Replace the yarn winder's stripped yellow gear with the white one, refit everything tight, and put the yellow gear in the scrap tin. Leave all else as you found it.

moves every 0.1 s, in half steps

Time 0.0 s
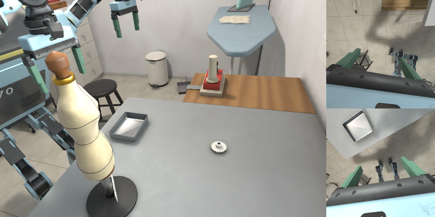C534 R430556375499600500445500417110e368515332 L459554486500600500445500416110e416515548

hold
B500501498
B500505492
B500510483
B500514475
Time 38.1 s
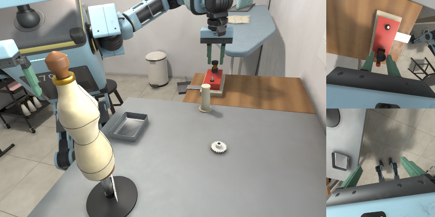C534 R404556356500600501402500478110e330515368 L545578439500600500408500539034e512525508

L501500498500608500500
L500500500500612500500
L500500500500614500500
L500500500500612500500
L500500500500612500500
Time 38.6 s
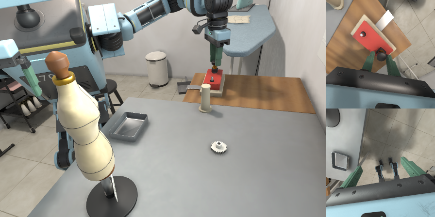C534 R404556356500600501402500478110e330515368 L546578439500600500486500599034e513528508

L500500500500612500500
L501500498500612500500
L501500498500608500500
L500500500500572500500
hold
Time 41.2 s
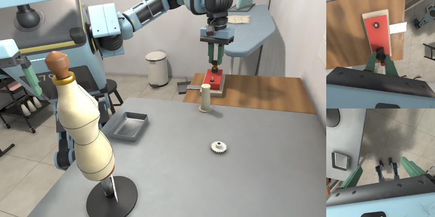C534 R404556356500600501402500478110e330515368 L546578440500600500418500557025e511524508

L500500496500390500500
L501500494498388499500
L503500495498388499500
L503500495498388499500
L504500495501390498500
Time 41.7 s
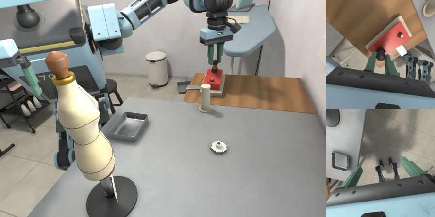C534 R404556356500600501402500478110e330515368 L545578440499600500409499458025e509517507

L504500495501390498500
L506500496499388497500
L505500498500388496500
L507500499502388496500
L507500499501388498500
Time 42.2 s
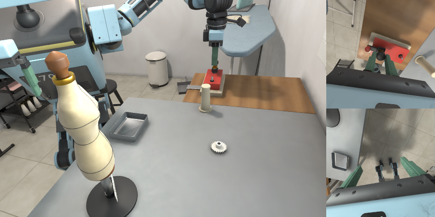C534 R404556356500600501402500478110e330515368 L545578439499600500488500401025e506509503

L508500502501388498500
L507500503502396496500
L507498503502434496500
L505496503501476498500
L505496504501496498500
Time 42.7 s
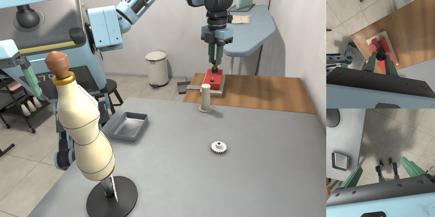C534 R404556356500600501402500478110e330515368 L545578438499600499556500417025e503503500

hold
hold
hold
L504488502
L504476502
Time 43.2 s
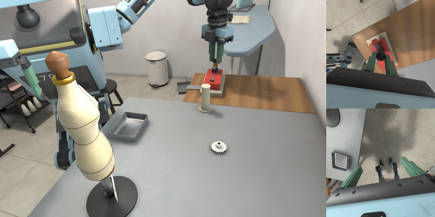C534 R404556356500600501402500478110e330515368 L546576439500600500556500417025e503502500

L508468497500512500500
L516470490500522500500
L527490480500540500500
L538516472500556500500
L545532466500568500500
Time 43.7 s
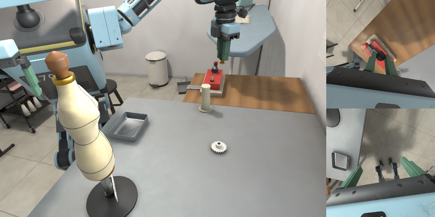C534 R404556356500600501402500478110e330515368 L552574434500600500525500403025e507507498

L551540462501576498500
L554542462501580498500
L551542462500576500500
L542548469500562500500
L531556477500548500500e522546473
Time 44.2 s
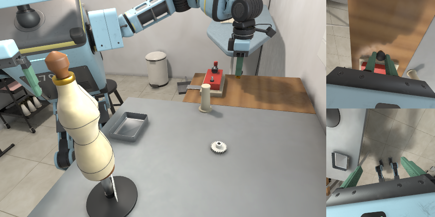C534 R404556356500600501402500478110e330515368 L565586425500600500461500408025e519524488

L518554486498528499500
L507546495498512499500
L500530500
L500518500
L500508500
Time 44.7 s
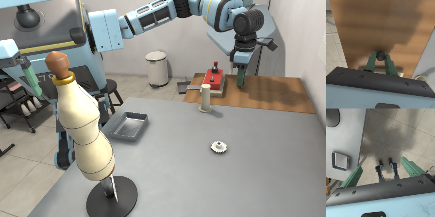C534 R404556356500600501402500478110e330515368 L567594424500600500453500412025e521530486

hold
hold
L500502500
hold
hold
hold
L500500500
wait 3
L500500500500500500512
hold
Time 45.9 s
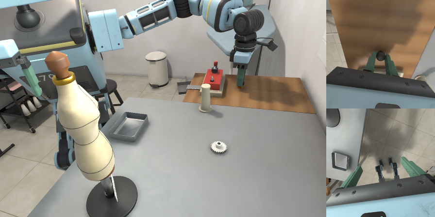C534 R404556356500600501402500478110e330515368 L567594424500600500453500412033e521530486

hold
hold
hold
L500494500
L500486500
L497470501500504500500
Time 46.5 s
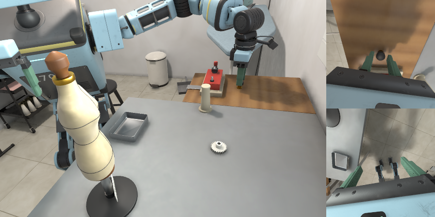C534 R404556356500600501402500478110e330515368 L566592424500600500453500412037e521529486

L494450504500510500503
L488448507500522500500
L480460515500538500500
L473474520500554500500
L464480525500568500500
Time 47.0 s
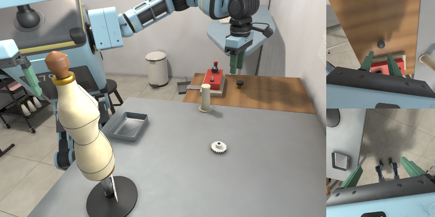C534 R404556356500600501402500478110e330515368 L562582427500600500430500428040e518524490

L460484527500576500500
L458484528502578501500
L458484528501578503500
L459484529499578502500
L462484528500572500500
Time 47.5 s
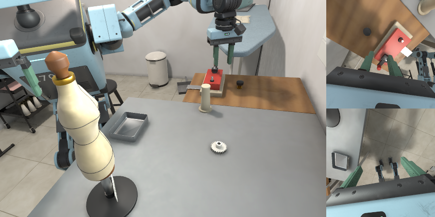C534 R404556356500600501402500478110e330515368 L550578436500600499400500499040e513520502

L466486526500564500500
L473490518502550501500
L484494510502532501500
L491498505499516502500
L496498503499506502500
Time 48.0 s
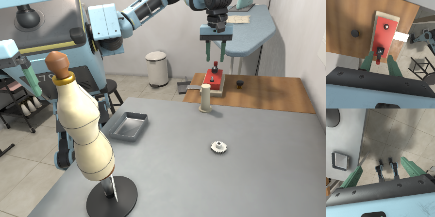C534 R404556356500600501402500478110e330515368 L545576439500600499405500531040e509519507

hold
hold
hold
L502504501497498501500
L502510501493498501500
L502514501488496503500
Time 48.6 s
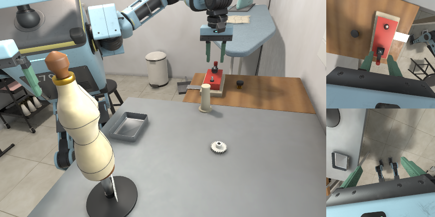C534 R404556356500600501402500478110e330515368 L545577439499600496405500531040e509519508

L502518501484494506500
L502526501488496503500
L501532498495498502500
L499530497
L499524497
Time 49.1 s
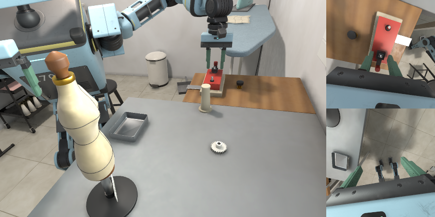C534 R404556356500600501402500478110e330515368 L546584439496599489404500528040e509521511

L498514499
hold
hold
L500500500498500499478
hold
L500500500500500500500
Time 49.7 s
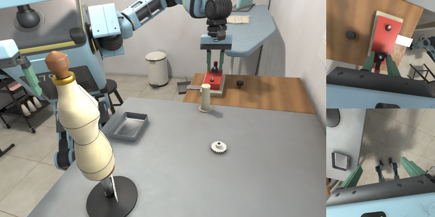C534 R404556356500600501402500478110e330515368 L545585439497599489404500528033e509522511

hold
hold
hold
L500490500
L502480501
L502468501505500498500
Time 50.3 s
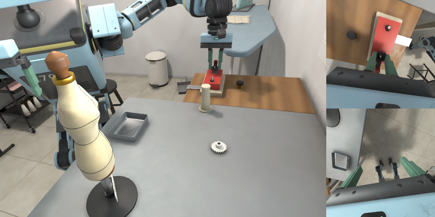C534 R404556356500600501402500478110e330515368 L545583439497599489404500528024e508521511

L504462502511500496500
L513462500515500496500
L525472499515500496500
L544498492510502498500
L559526488
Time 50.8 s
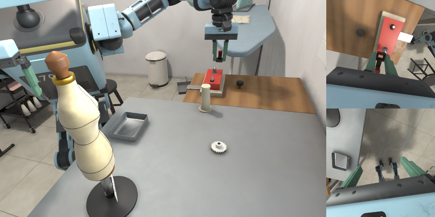C534 R404556356500600501402500478110e330515368 L551576439500600500404500529024e512521505

L572546484501504498500
L578556480501504498500
L569566482501504498500
L550570488
L528558493499502497500
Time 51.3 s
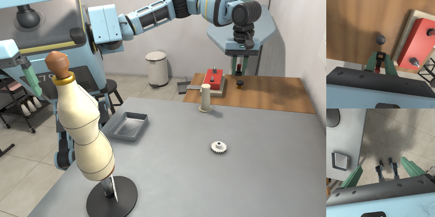C534 R404556356500600501402500478110e330515368 L568591434499600500405499531024e520533494

L510544498
L500528500
L498518499
hold
hold
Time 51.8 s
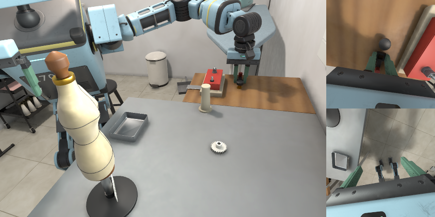C534 R404556356500600501402500478110e330515368 L570598434500600500405500532024e521535493

L500502500500500500513
hold
hold
hold
L500498500
L500488500
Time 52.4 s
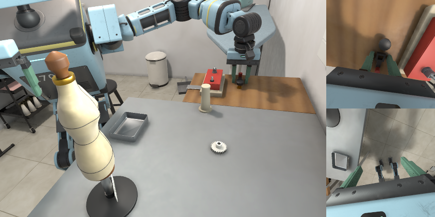C534 R404556356500600501402500478110e330515368 L570599434500600500405500532037e521535493

L500474500
L500450500
L498430499
L483422498
L461428497500500500540
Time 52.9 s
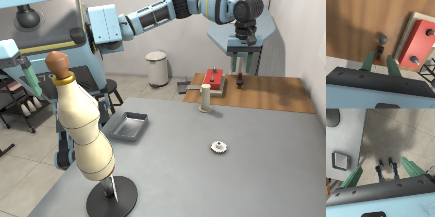C534 R404556356500600501402500478110e330515368 L568584434501600500405501532037e520532494

L433446492500500500540
L411466491499500502533
L409482492
L419490492
L443496495
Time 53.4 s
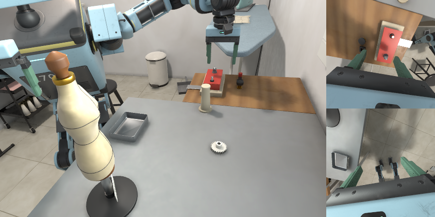C534 R404556356500600501402500478110e330515368 L547575432501600500405501532078e514523502

L463498498
L483500498
hold
hold
L500500500
hold
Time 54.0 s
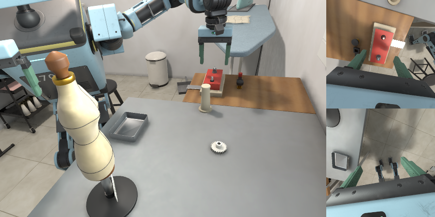C534 R404556356500600501402500478110e330515368 L542575432500600500405500532078e513522503

L500504500
L500512500
L500528500
L500546500
L500556500
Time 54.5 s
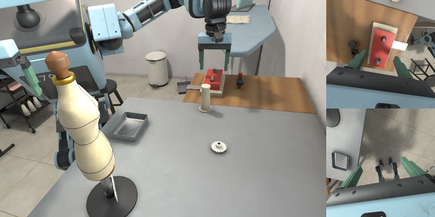C534 R404556356500600501402500478110e330515368 L543583432500600500405500532078e514523503

L500554500
L500542500
L500528500
L500516500
hold
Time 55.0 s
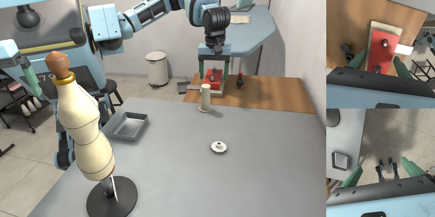C534 R404556356500600501402500478110e330515368 L543591432500600500405500532078e515525502

hold
L500500500500500500477
hold
hold
hold
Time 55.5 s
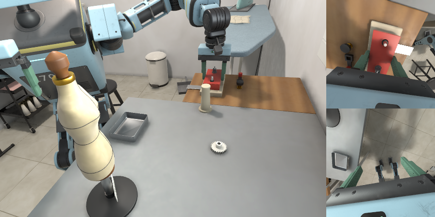C534 R404556356500600501402500478110e330515368 L543591432500600500405500532059e515525502

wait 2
L500488500
L500476500
L502454501
L502436501
L505428498
